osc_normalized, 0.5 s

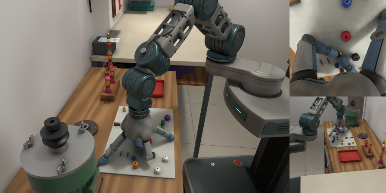R 535 179 -2, 0 0 -100, -36 93 0, 9, tips 0 -14 127, 126 0 136, 0 15 127, -127 0 136. Base. Camera 571 719 555, -8 -84 -53, -100 9 1

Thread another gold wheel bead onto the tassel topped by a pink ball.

[0.043, -0.126, 0.280, -0.001, 0.004, -0.139, 1.00, 0.000, 0.000, 0.000, -0.048, 0.000, 0.032, 0.000, 0.000, 0.000, 0.050, 0.000, 0.039, 0.000, 0.000, 0.000]
